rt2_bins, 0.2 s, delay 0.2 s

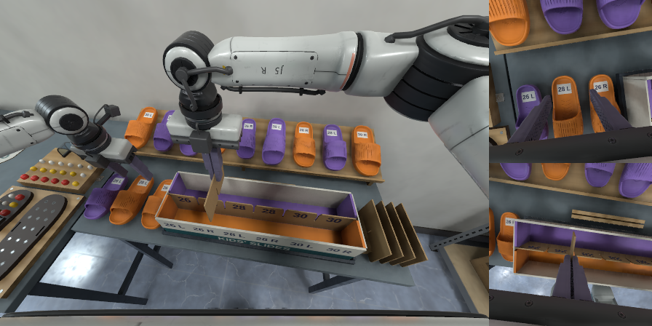R 410 70 192, -1 -1 -100, -15 -99 1, 2. L 488 348 88, 17 -3 -99, -15 -99 0, 77. Base. Head 0 50. Camera 147 0 551, 64 0 -77, 0 -100 0

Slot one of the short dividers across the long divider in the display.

0 130 140 121 128 128 128 255 128 128 128 128 128 128 102 128 128 128 128 128
